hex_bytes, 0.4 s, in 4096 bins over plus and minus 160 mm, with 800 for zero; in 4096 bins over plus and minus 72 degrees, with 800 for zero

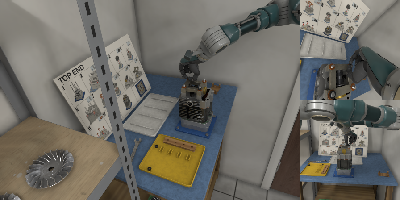R 114 443 768, -3 100 4, -56 -5 83, 0, tips 18 35 106, 19 55 108, 6 44 63, -10 42 57, -22 41 51. Base. Camera 1443, -6 57 82, 99 10 0

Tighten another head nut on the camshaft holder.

7F77F77FE7FC7EB944FFF8008008008008008008008008007F480E7F5800800800800800800
